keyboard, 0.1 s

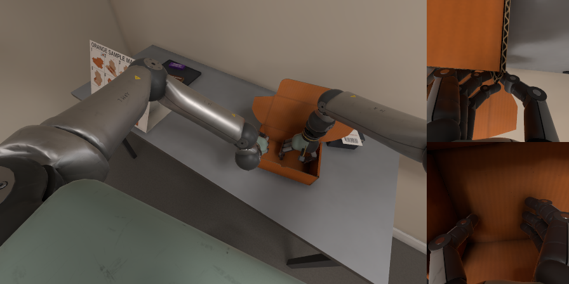R 345 670 400, -1 100 0, -92 -1 40, 68, tips 0 -40 144, 23 48 146, 0 46 146, -23 44 146. L 180 607 453, 33 58 74, -92 1 40, 6, tips 0 9 144, 23 -24 146, 0 -14 147, -23 0 143. Base. Head 24 54. Camera 690, 0 81 58, 100 0 0

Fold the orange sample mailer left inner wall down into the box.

R> z3 L> x6 thumb 0 1 0
